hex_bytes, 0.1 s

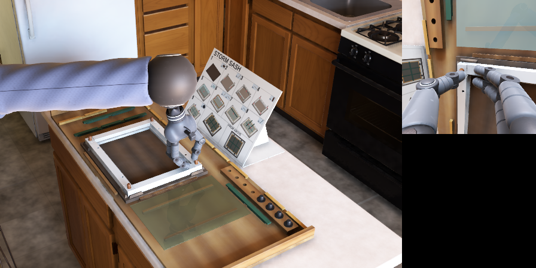R -30 1073 1505, 22 97 12, -83 24 -50, 16, tips 0 -19 175, 15 19 179, -15 19 178. Base. Camera 1150, 0 54 84, 100 -1 0

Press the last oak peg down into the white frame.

800800800800800800DC28007F4804800800800800800800800800800
